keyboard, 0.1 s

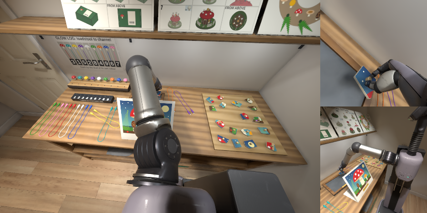R -22 617 634, 0 100 0, 32 0 95, 1, tips 13 29 104, 13 49 106, 5 37 54, -9 36 48. Base. Head -85 52. Camera 681, 0 79 61, 100 0 0

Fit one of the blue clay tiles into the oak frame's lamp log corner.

> a1 x1 B 27 -3 0.0
